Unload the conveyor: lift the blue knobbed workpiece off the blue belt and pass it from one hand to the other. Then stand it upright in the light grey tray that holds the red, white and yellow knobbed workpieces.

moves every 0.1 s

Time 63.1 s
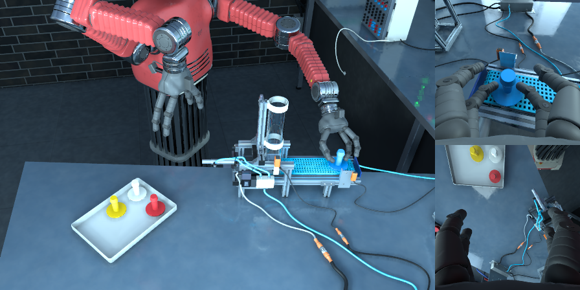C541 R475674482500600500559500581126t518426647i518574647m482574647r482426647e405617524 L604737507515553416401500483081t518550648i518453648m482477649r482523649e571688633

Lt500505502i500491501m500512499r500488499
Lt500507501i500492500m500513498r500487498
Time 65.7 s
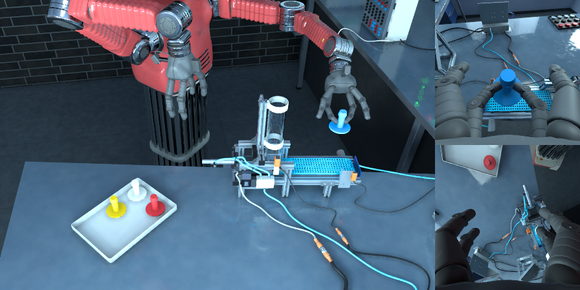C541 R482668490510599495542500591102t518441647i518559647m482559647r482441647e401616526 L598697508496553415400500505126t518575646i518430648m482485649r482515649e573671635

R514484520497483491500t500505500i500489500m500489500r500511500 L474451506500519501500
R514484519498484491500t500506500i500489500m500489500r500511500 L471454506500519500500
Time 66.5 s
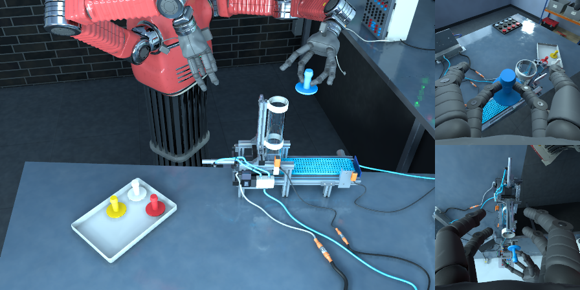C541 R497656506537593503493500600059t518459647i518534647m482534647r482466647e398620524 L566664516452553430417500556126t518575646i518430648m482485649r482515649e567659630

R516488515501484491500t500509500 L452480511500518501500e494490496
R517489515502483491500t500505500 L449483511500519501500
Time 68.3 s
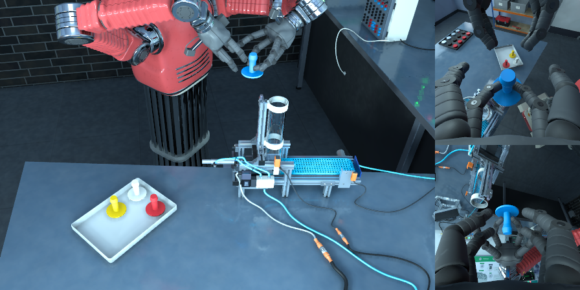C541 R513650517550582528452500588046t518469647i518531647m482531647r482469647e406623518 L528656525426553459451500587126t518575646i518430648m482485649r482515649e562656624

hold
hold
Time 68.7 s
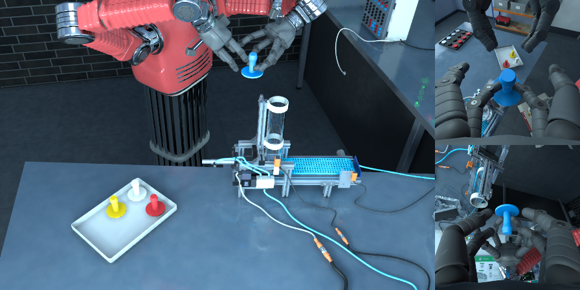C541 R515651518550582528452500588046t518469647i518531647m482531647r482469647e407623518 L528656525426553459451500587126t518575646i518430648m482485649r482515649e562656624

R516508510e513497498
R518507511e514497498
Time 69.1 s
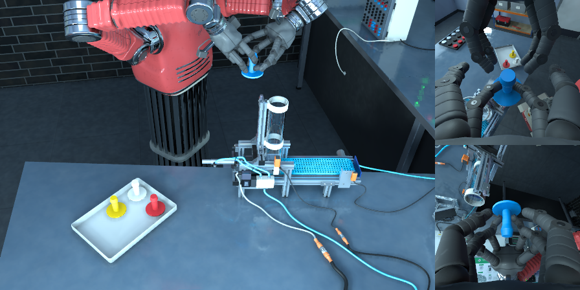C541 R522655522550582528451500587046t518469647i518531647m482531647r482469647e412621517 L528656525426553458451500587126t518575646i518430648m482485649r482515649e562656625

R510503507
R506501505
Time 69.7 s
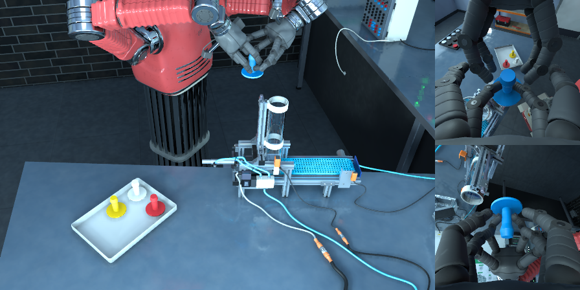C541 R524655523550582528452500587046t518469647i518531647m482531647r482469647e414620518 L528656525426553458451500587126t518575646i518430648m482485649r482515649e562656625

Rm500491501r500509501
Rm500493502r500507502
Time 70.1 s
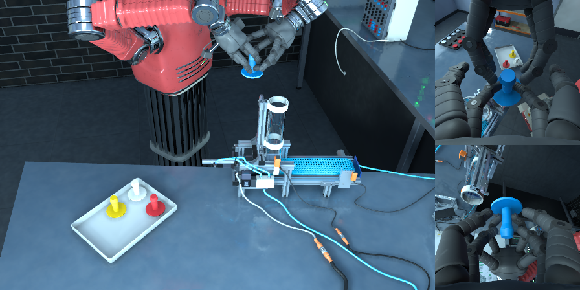C541 R524656523550582528452500587046t518469647i518531647m482524649r482476649e414621518 L528656525426553458451500587126t518575646i518430648m482485649r482515649e562656625

Rm500489499r500511499
Rm500488498r500512498
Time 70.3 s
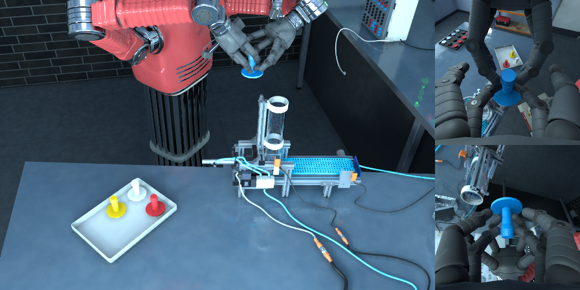C541 R524656523550582528452500587046t518469647i518531647m482519649r482481649e414621518 L528656525426553459451500587126t518575646i518430648m482485649r482516649e562656625

Rm500487497r500513497
Rm500487497r500514497
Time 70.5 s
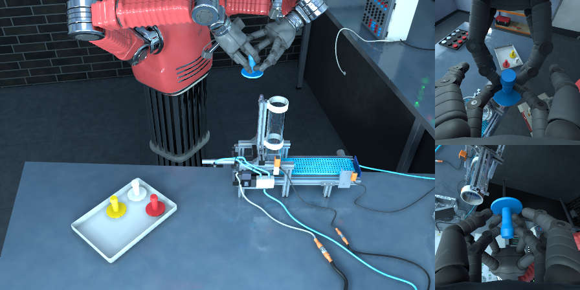C541 R524656523550582528452500587046t518469647i518531647m482518649r482481649e414621518 L528656525426553459451500587126t518575646i518430648m482485649r482516649e562656625

hold
hold
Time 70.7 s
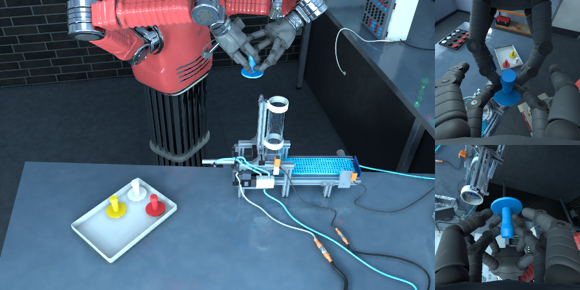C541 R524656523550582528452500587046t518469647i518531647m482518649r482481650e414621518 L528656525426553458451500587126t518575646i518430648m482485649r482516649e562656625

Lt500502499i500496499m500491500r500508500
Rm500487496 Lr500510500
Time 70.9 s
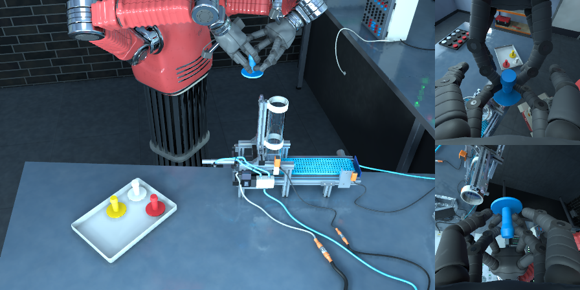C541 R524656523550582528452500587046t518469647i518531647m482518649r482481650e414621518 L528656525426553458451500587126t518576646i518428647m482483649r482518649e562656625

Lm500492499r500509499
Lt500501500m500490499r500509499
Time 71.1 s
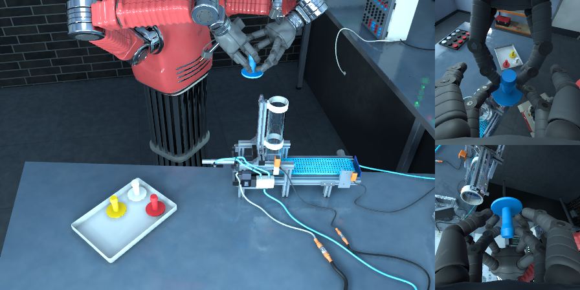C541 R524656523550582528452500587046t518469647i518531647m482518649r482481650e414621518 L528656525426553458451500587126t518577646i518426647m482478648r482524649e562656625

Lm500491499r500509499
Lm500490499r500508499
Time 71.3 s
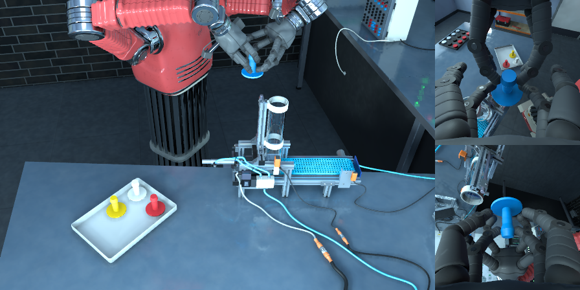C541 R524656523550582528452500587046t518469647i518531647m482518649r482481650e414621518 L528656525426553458451500587126t518578646i518426647m482472648r482529648e562656625

Lm500494499r500505499
Lr500502499
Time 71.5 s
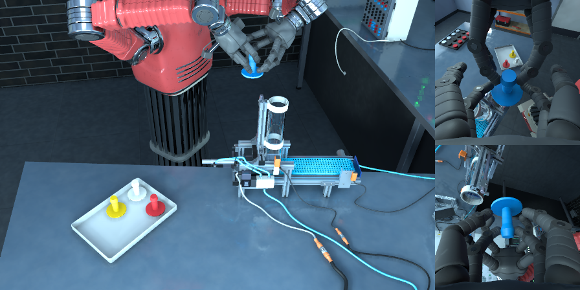C541 R524656523550582528452500587046t518469647i518531647m482518649r482481650e414621518 L528656525426553458451500587126t518578646i518426647m482468647r482532648e562656625

Lt500499500r500501499
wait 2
R490499495 L505498505t500486501i500511500m500469500r500531500
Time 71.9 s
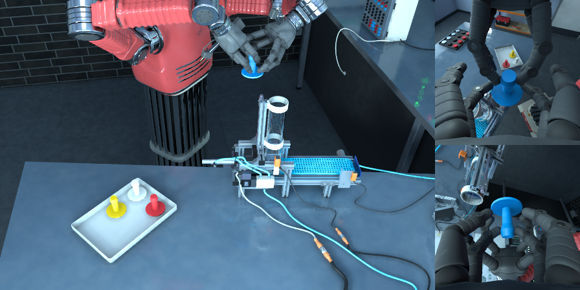C541 R524656523550582528452500587046t518469647i518531647m482518649r482481650e414621518 L528656525426553458451500587126t518576646i518426647m482467647r482533647e562656625

R479499490500501500500 L514497509t500490501i500507500m500466500r500534500
R466501482500506500500 L526496515t500497500i500501500m500467499r500532499
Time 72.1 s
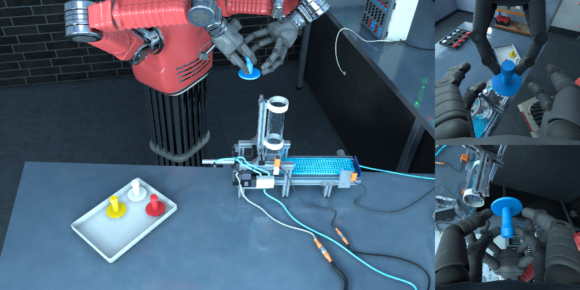C541 R521656521550582528452500588046t518469647i518531647m482518649r482481650e411622517 L531656527426553458451500587116t518566647i518434647m482446649r482554649e563656626

R457504478500511500500 L533495520t500507499i500492499m500480498r500519498
R450507475500515500500e451529498 L540494524t500506500r500511499
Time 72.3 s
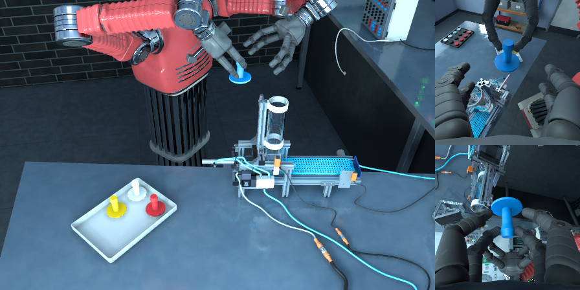C541 R512657516553582524459500591046t518469647i518531647m482518649r482481650e402626517 L538655530426553458451500587125t518570647i518430647m482431647r482569647e565656628

R450510475500517501500e453535498 L539494524t500504500i500496500
R450514474500519501500e455541498 L536494522
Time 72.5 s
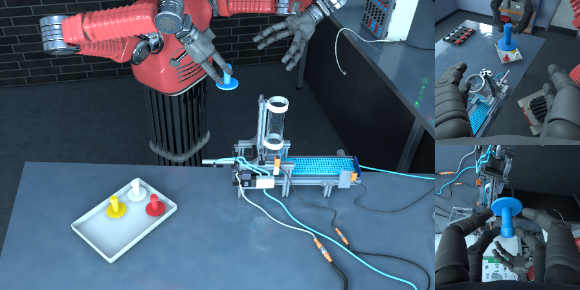C541 R502659511555582518470500595046t518469647i518531647m482518649r482482650e392633517 L546655535426553458451500587126t518573647i518426646m482426647r482574647e567656631

R452517474500520501500e460548497 L529495518
R456519476499519501500e469555494 L519496512
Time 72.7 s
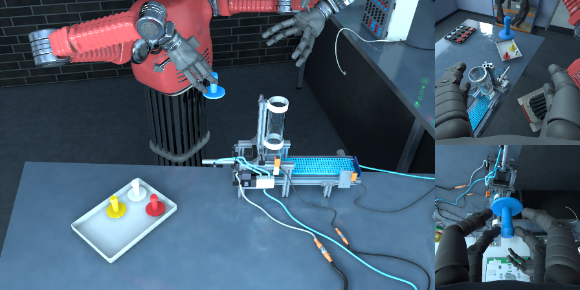C541 R495662507557582512480499598046t518469647i518531647m482518649r482482650e383643516 L552654538426553458451500587126t518574646i518425646m482426647r482575647e569655633

R460520478499517501500e480565490 L512498508
R465520480500516501500e496575484 L507498505
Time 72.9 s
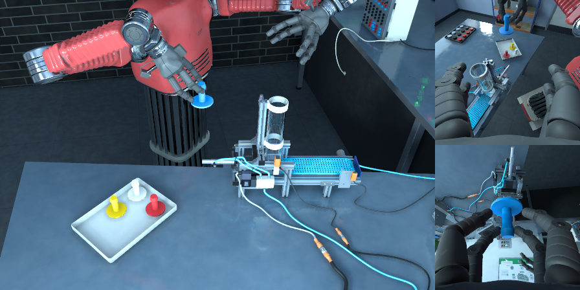C541 R484667501558581503496500600046t518469647i518531647m482518649r482482650e379657514 L556653540426553458451500587126t518574646i518426647m482426647r482574647e569655634

R472518483500514501500e515579482
R475518484500513501500e521572486 L500499500
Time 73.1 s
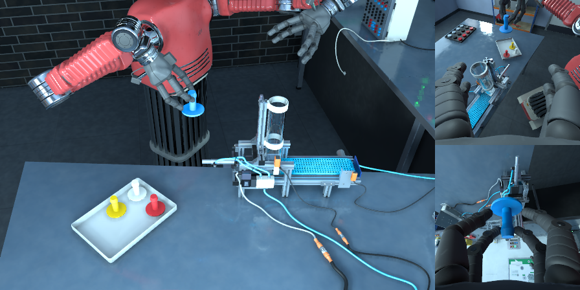C541 R478671497558581497505500600046t518469647i518531647m482518649r482482650e381674510 L556653541426553458451500587126t518574646i518426647m482426647r482574647e569655634

R472521482500514502500
R467526478500517502500e509556504
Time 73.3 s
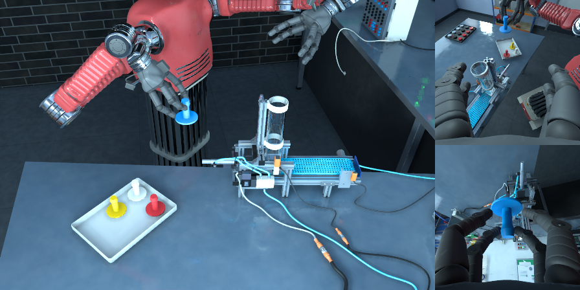C541 R473675493557582492515499599046t518469647i518531647m482518649r482482650e386688508 L557653541426553458451500587126t518574646i518426647m482426647r482574647e569655634

R463532476500519501500e498550513
R462536475500520501500e486542521
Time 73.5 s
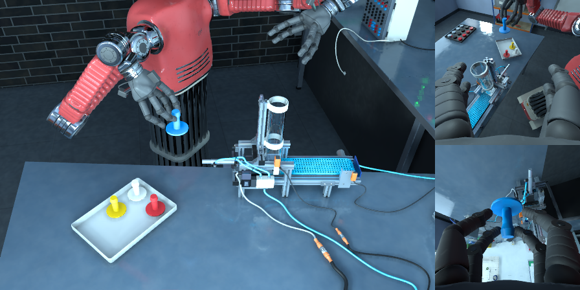C541 R466682488556581485527499596046t518469647i518531647m482518649r482482650e386699510 L556653541426553459451500587126t518574646i518426647m482426647r482574647e569655634

R463538475500521501500e478534526
R465537476499521501500e474526529
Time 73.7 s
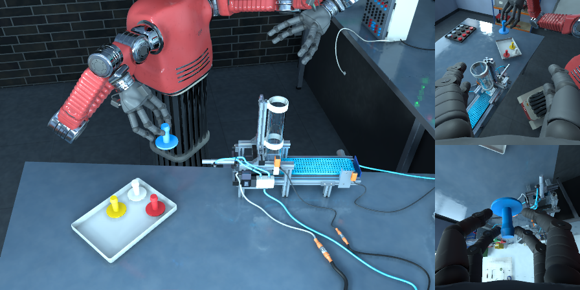C541 R459689483553581477541499591046t518469647i518531647m482518649r482482650e382707516 L556653541426553459451500587126t518574646i518426647m482426647r482574647e569655634

R466539476500521502500e471520531
R467539476500521502500e470515532
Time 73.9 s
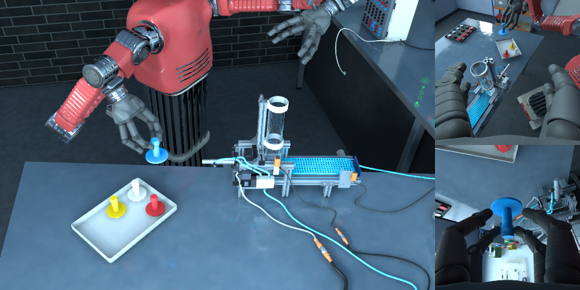C541 R452698478549582470554499584046t518469647i518531647m482518649r482482650e377712522 L556653541426553459451500587126t518574646i518426647m482426647r482574647e569655634

R468540477500520501500e477517531
R469542478499521500500e485523530
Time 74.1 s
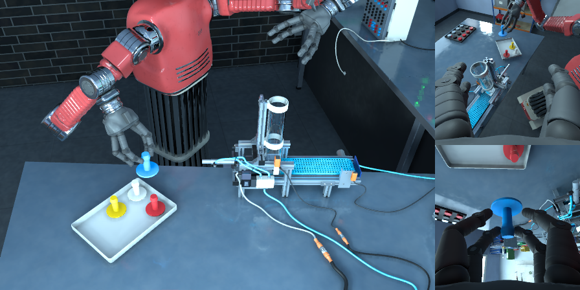C541 R445706473544582463565499576046t518469647i518531647m482518649r482482650e372715529 L556653541426553459451500587126t518574646i518426647m482426647r482574647e569655634

R472542479499520500500
R473544479500520501500
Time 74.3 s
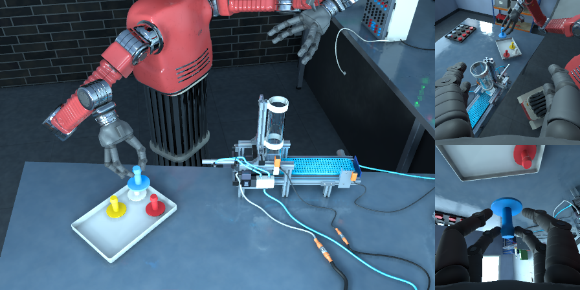C541 R439715468538582457575499566046t518469647i518531647m482518649r482482650e370720534 L556653541426553459451500587126t518574646i518426647m482426647r482574647e569655634

R475544480500520501500
R477547482500520500500
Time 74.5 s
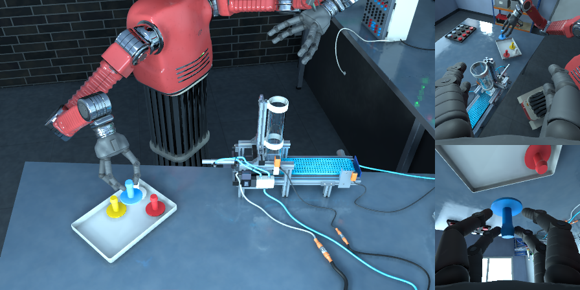C541 R433724464531582453584500555046t518469647i518531647m482518649r482482650e369724539 L556653541426553458451500587126t518574646i518426647m482426647r482574647e569655634

R479548484500519500500
R482545486500516500500
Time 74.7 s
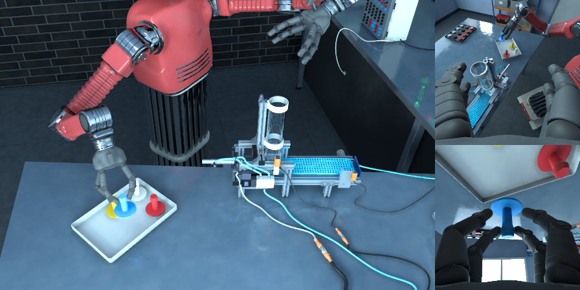C541 R429735460525582449590499543046t518469647i518531647m482518649r482482650e369729544 L556653541426553458451500587126t518574646i518426647m482426647r482574647e569655634

R486538489499512501500
R490528493499507500500
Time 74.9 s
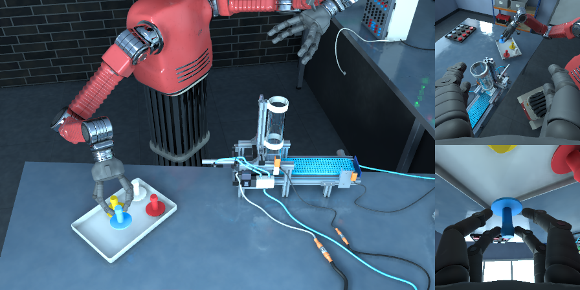C541 R426743457520582447594500534046t518469647i518531647m482518649r482482650e370732547 L556653541426553458451500587126t518574646i518426647m482426647r482574647e569655634

R494517496
R497506499500501500500
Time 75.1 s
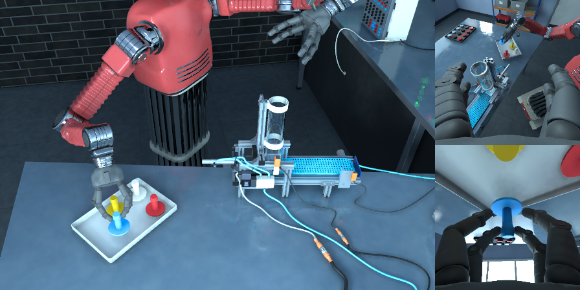C541 R424747456519582446595500532046t518469647i518531647m482518649r482482650e370733549 L556653541426553458451500587126t518574646i518426647m482426647r482574647e569655634

hold
hold
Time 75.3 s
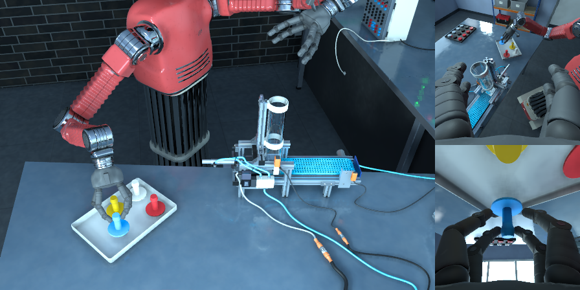C541 R424748456518582446595500532046t518469647i518531647m482518649r482482650e370733549 L556653541426553458451500587126t518574646i518426647m482426647r482574647e569655634

hold
hold
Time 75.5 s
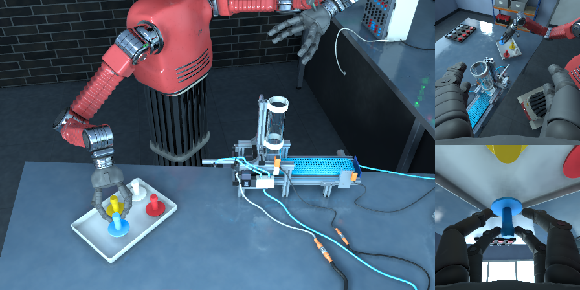C541 R424748456518582446595500532046t518469647i518531647m482518649r482482650e370733549 L556653541426553458451500587126t518574646i518426647m482426647r482574647e569655634

R500506500
R500512500e499502506
